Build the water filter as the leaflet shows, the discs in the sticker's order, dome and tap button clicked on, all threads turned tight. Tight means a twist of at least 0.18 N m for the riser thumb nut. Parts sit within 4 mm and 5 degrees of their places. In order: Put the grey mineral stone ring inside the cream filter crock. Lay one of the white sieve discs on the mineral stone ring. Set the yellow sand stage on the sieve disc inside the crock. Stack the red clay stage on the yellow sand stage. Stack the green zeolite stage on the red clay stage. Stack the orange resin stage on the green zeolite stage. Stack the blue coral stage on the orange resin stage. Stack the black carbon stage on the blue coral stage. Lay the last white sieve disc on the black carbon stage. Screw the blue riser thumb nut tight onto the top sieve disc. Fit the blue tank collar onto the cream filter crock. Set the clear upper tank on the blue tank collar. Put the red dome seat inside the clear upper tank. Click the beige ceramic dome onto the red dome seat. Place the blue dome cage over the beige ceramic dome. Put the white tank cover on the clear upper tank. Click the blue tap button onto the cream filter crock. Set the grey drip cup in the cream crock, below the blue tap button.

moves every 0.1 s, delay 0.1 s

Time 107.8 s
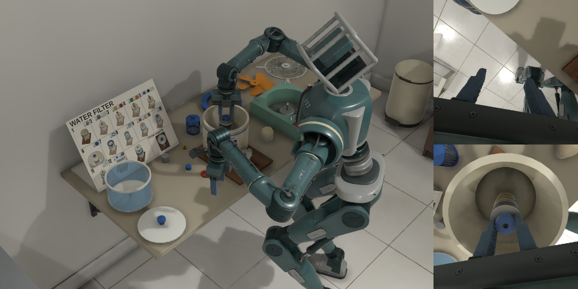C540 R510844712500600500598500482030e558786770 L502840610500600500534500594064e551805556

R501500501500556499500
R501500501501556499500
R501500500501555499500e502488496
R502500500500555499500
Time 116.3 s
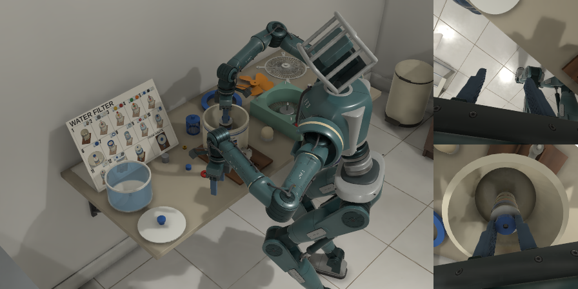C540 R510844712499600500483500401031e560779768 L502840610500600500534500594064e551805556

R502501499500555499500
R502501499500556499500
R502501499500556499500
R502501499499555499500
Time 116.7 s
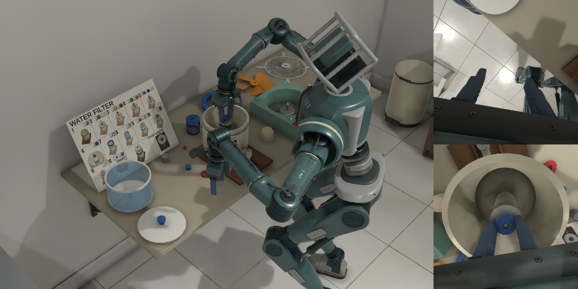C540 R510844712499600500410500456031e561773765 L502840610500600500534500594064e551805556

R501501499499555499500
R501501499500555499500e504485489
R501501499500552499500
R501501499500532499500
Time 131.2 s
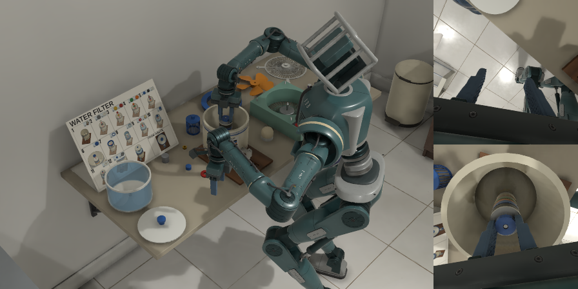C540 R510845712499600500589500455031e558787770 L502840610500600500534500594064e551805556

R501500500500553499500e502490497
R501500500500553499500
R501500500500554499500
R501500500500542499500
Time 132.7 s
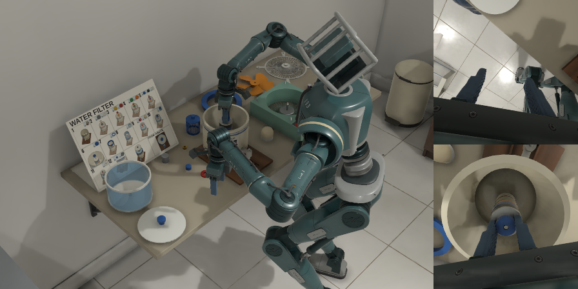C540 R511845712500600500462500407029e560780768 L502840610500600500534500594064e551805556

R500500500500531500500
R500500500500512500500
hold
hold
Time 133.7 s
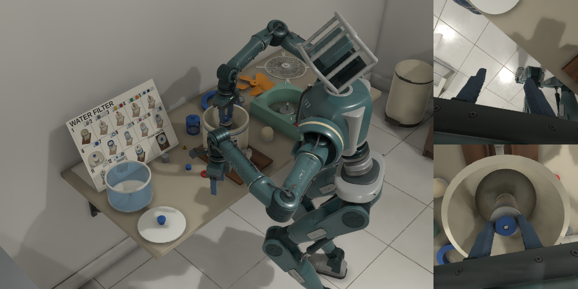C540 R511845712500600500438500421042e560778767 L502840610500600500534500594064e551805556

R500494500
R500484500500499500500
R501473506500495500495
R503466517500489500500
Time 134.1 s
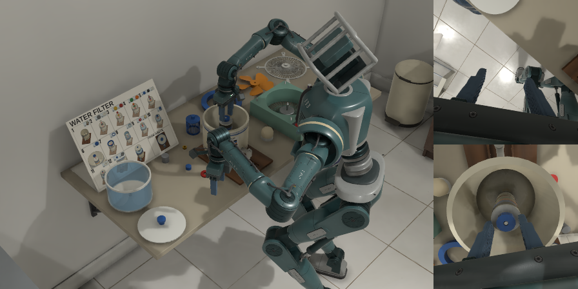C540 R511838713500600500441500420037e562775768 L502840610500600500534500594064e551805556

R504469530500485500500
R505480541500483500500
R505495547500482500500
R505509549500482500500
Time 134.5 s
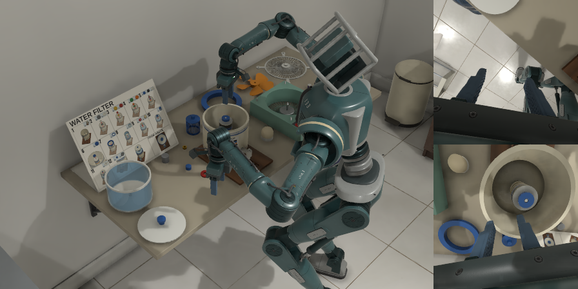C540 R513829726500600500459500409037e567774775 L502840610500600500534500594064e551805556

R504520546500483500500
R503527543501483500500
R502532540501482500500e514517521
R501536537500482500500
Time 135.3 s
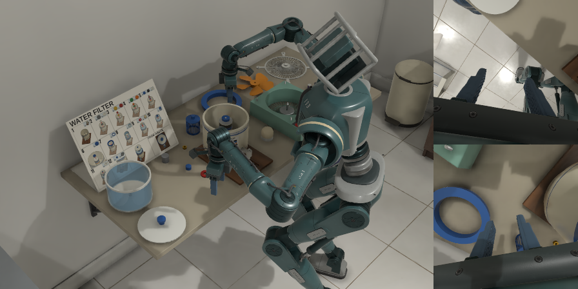C540 R515855761500600500511500401037e580790796 L502840610500600500534500594064e551805556

R501539530500483500500
R501537529500484500500
R501531525500486501500
R501522518501490500500e504507503
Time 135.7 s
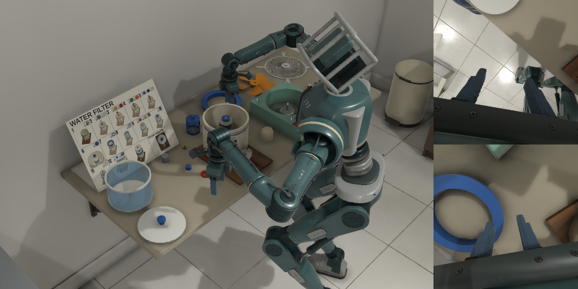C540 R516872774500600499536499407037e584799800 L502840610500600500534500594064e551805556

R501512510501494500500
R500505504
hold
hold
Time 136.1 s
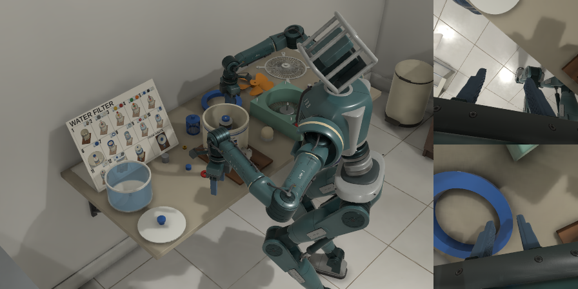C540 R516877778500600500543500410037e585801801 L502840610500600500534500594064e551805556

hold
R500507500
R500515500
R500519500
R500517500
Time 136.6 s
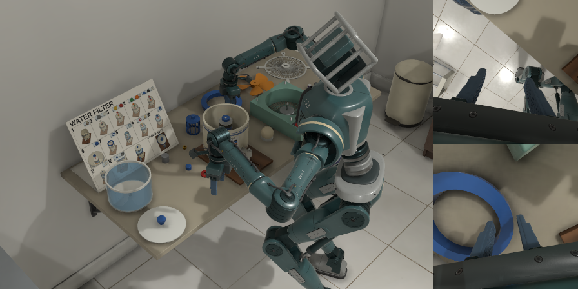C540 R516880778500600500543500410037e584803801 L502840610500600500534500594064e551805556

R500514500
R500511500
R500506500
hold
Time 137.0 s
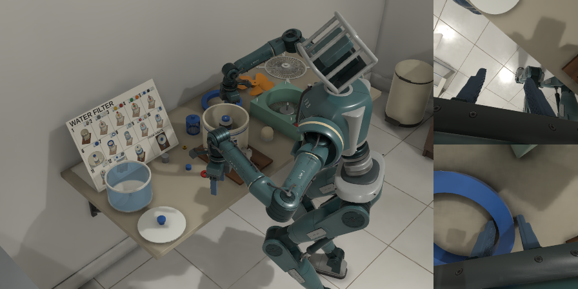C540 R516886778500600500543500410037e583806800 L502840610500600500534500594064e551805556

hold
R500500500500500500492
hold
R500500500500500500492
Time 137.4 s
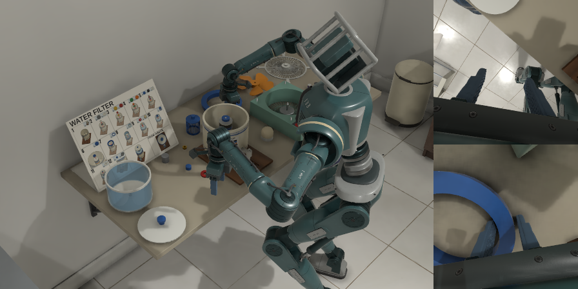C540 R516887778500600500543500410029e583806800 L502840610500600500534500594064e551805556

hold
R500500500500500500492
hold
hold
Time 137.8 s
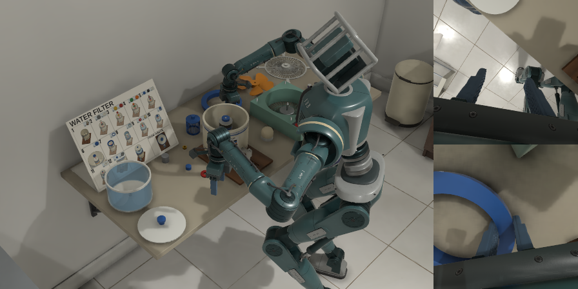C540 R516887778500600500543500409025e583806800 L502840610500600500534500594064e551805556

hold
R500488500500499500500
R500475499500496500500
R500462494500491501500
R502454489500487500500
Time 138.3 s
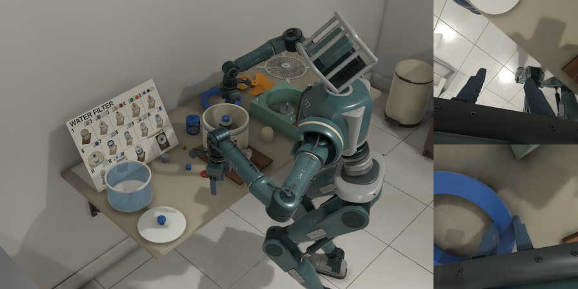C540 R516880778500600500546500411025e585802801 L502840610500600500534500594064e551805556

R503450484500485500500e503476499
R504451481500484500500e501476497
R506452477501483500500
R507454473501483500500
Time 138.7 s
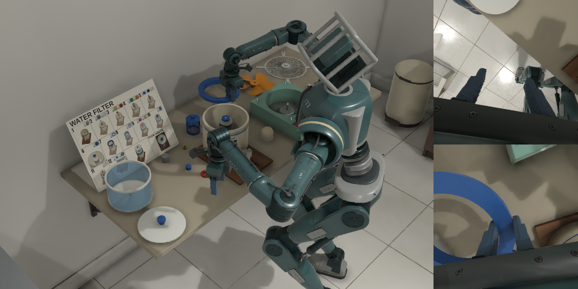C540 R517861772500600500563500422025e586795801 L502840610500600500534500594064e551805556

R509458469500484500500
R511462466500484500500
R512467462500484500500
R513472458500484500500
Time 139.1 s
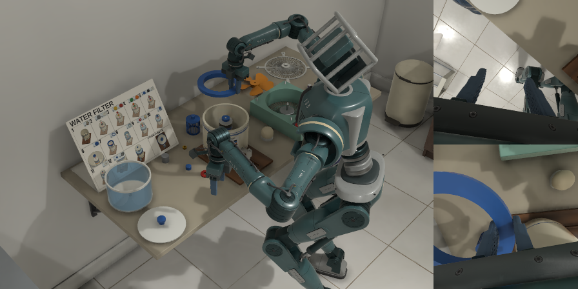C540 R522840756499600500582500443025e584785797 L502840610500600500534500594064e551805556

R513480454500484500500e487484485
R513487451500484500500e484485482
R512494449500484500500e480490479
R511499449500484500500e478493477
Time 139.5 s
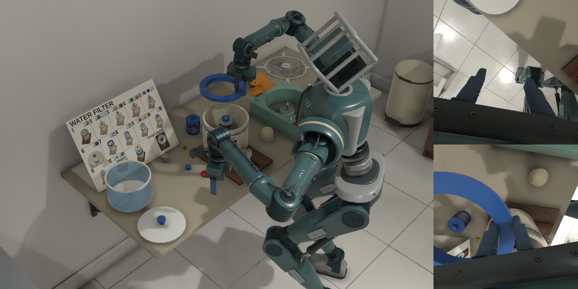C540 R527833738500600500593500462025e579780792 L502840610500600500534500594064e551805556

R509503450499485500500e477495475
R507505454499486500500
R504505464500489500500
R502503476500493500500
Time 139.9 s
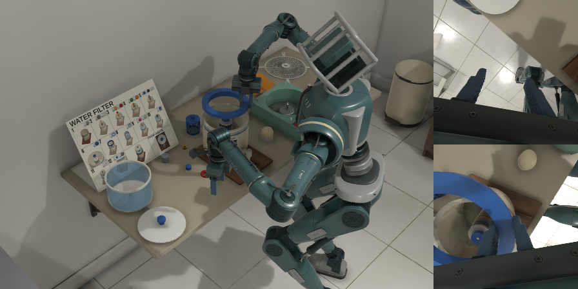C540 R531834715500600500599500487025e567778779 L502840610500600500534500594064e551805556

R501502488499496501500
hold
hold
hold
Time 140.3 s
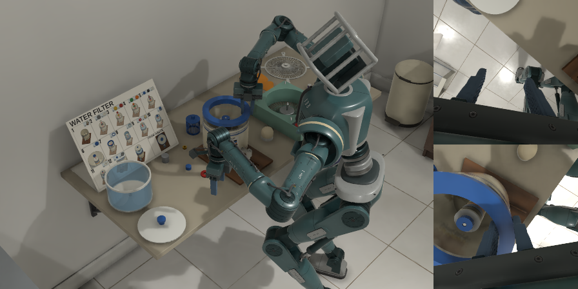C540 R531835710500600500600500492025e566778777 L502840610500600500534500594064e551805556

R499506501501500500500
R499513501502500500500
R499514500
R500511500
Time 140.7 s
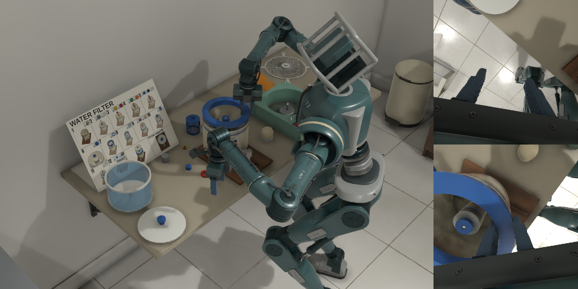C540 R531838710500600501600500492025e565779777 L502840610500600500534500594064e551805556

hold
R500501500
hold
hold
R500500500500500500512
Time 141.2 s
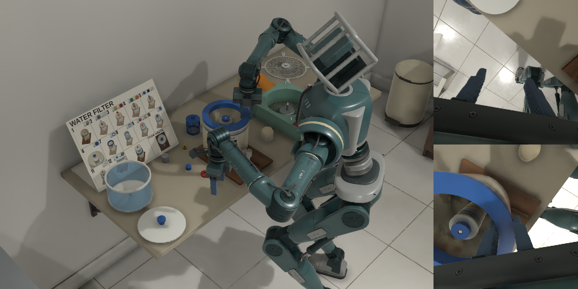C540 R531841710500600501600500492025e565780777 L502840610500600500534500594064e551805556

hold
hold
hold
R500494500 L494501503500501500495
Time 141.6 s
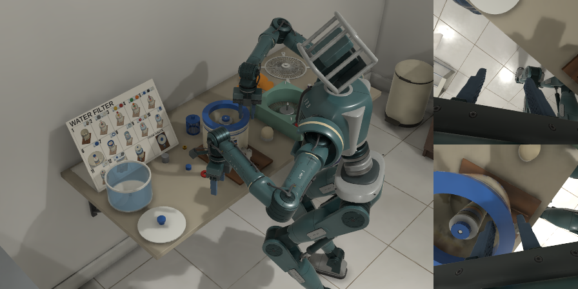C540 R531841710500600501600500492037e565780776 L502840610500600500534500594064e551805556

R500484500 L483502509501504501500
R501477504 L471503517501506502495
R504474510500499500500 L461504523502508502500
R509474521500497500500 L454505527502509503495e465496525
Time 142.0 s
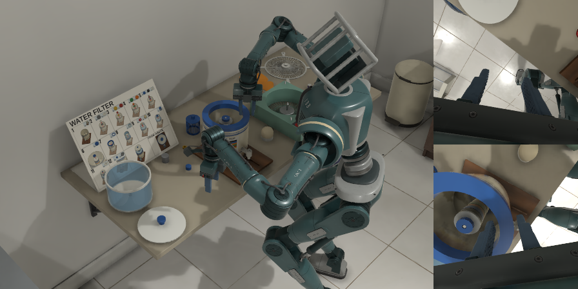C540 R531833711500600501600500492037e567777778 L493841616498600501540500592055e542805562

R515477534500497500500 L452506528502510503500e465495528
R519484543500497500500e534498533 L451505529502510504495
R521493547500496500500 L451506529502510504500
R521501547500496499500 L451506529502510504495
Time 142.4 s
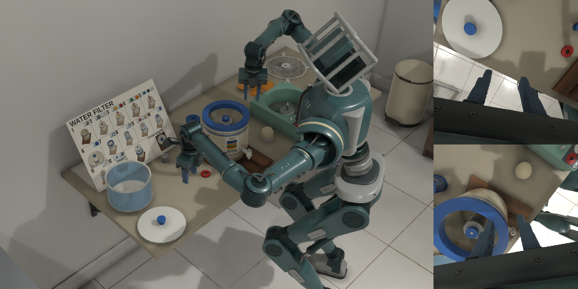C540 R537825724500600501600500496037e577776787 L475844626496600504551498586045e530803572

R520506548500496499500 L451506530502510504500
R520508548500496500500 L452506531502510504495
R520510548500496500500e544517525 L453508532502510504500
R520511547500496500500 L456509534502510504495
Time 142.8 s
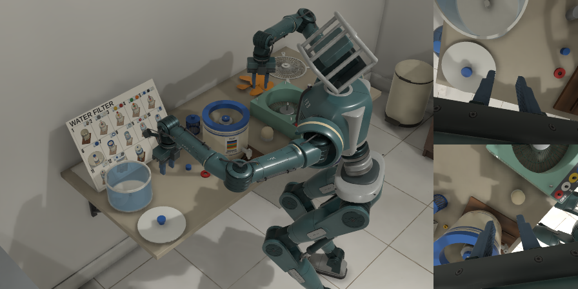C540 R546827745500600500600500502037e595783802 L454847640492599508564498577035e517804589

R520511547501496500500 L460511535501510504500
R520512547501496500500 L468510531501508503495
R521512547500497499500 L477507524501506502500
R521511546500497499500 L487504515501504502495
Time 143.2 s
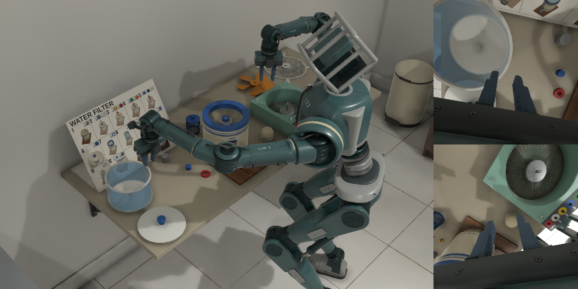C540 R555832766499600500600501509037e615792810 L438851654490599512574499567025e509805611

R520511546500496500500 L494502507
R519511545500496500500
R519510544501496500500
R516508537501497500500
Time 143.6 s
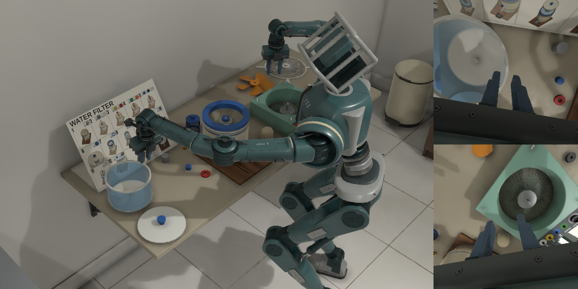C540 R564837786500600499599500514037e633801811 L434853658489599513576500564020e508805618

R512506527501498500500
R507504516
R503501506
R501500501500500500500
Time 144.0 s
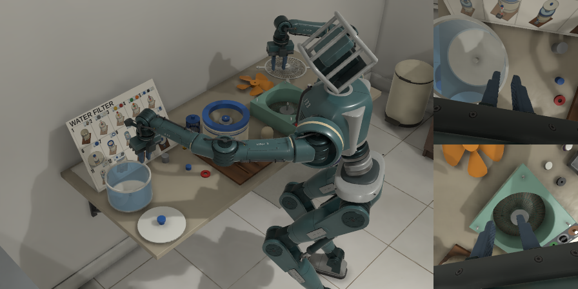C540 R570840799500600500598500517037e642804809 L434853658489598513576500565020e508805618

hold
hold
L503511499
L505523498
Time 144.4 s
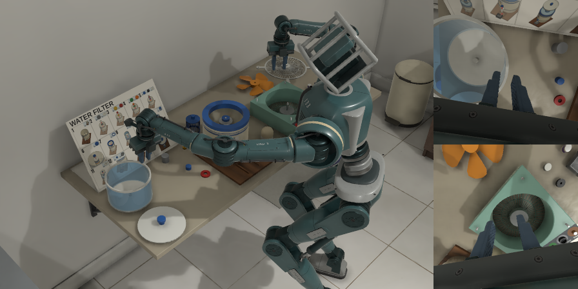C540 R570840799500600500598500517037e642804809 L435854658489598513576500565020e508806617

L504530498e501511491
L502529500
L500523500
L500516500
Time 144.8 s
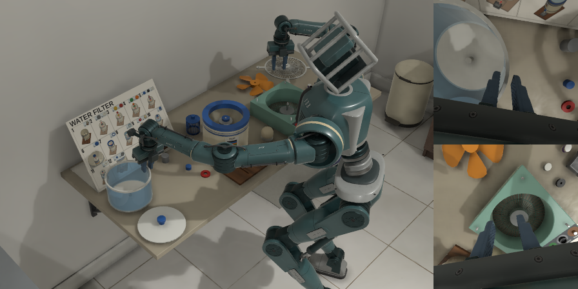C540 R570840799500600500598500517037e642804809 L436865657489599513576500565020e508810615

L500508500
hold
L500500500
L500500500500500500494
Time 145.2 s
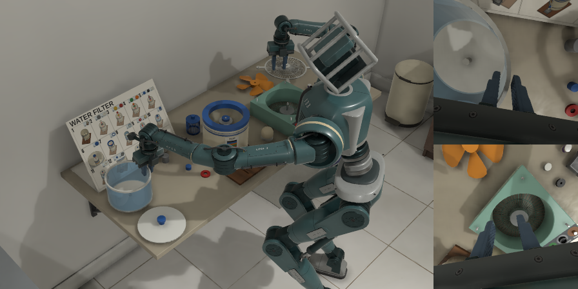C540 R570840799500600500598500517037e642804809 L436868657489598513576500565020e509812615

L500500500
L500500500500500500494
L500500500500500500495
L500500500500500500497
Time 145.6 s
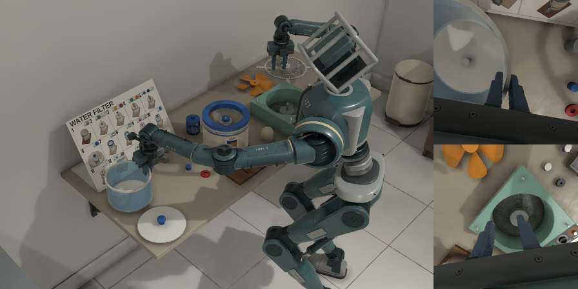C540 R570840799500600500598500517037e642804809 L436868657489598513576500565008e509812615

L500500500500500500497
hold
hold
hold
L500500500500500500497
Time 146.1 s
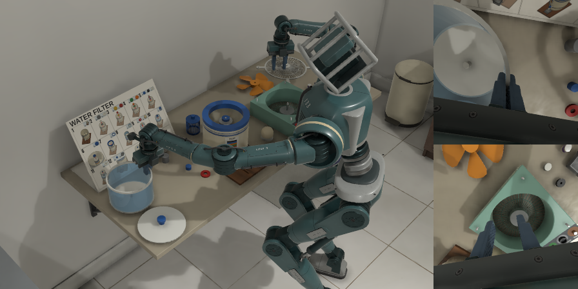C540 R570840799500600500598500517037e642804809 L436868657489598513576500565003e509812615

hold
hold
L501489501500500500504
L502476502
